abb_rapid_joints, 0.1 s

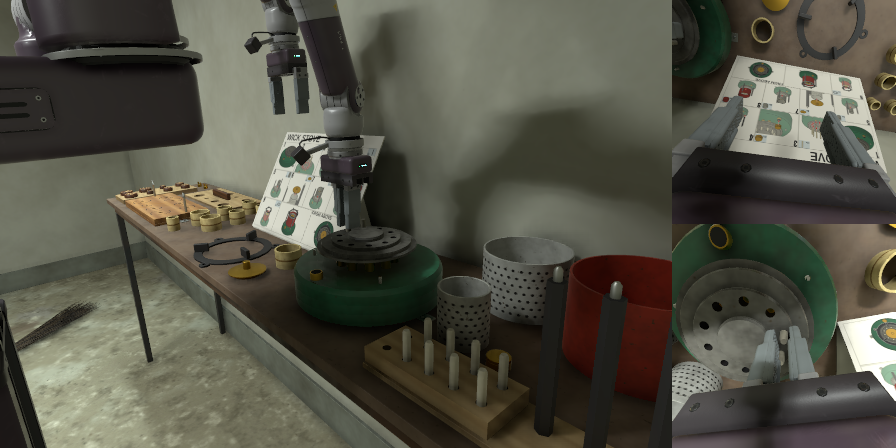R joints -24 38 58 55 0 29 24, 437 -17 131, -1 0 -100, 0 100 0, 16. L joints 7 37 0 100 1 43 -8, 487 241 337, 0 -1 -100, 0 100 -1, 94. Torso joints 880. Base. Camera -36 -625 352, 57 77 -28, 80 -60 -6
T_ROB_R: MoveAbsJ [-24.4,38.2,58.1,54.9,0.2,29.0,24.3], vmax, fine, tool0;
T_ROB_R: g_MoveTo 15.5;
T_ROB_L: MoveAbsJ [7.1,36.9,-0.1,100.5,0.7,42.7,-7.6], vmax, fine, tool0;
T_ROB_L: g_MoveTo 94.0;
Set_torso [880.0];
Set_base [0.0,0.0,0.0];

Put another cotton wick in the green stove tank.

T_ROB_R: MoveAbsJ [-23.7,33.7,59.1,58.1,0.2,29.4,23.5], vmax, fine, tool0;
T_ROB_R: g_MoveTo 23.5;
T_ROB_L: MoveAbsJ [7.1,36.8,-0.1,100.6,0.7,42.7,-7.6], vmax, fine, tool0;
Set_base [-0.1,0.0,0.0];
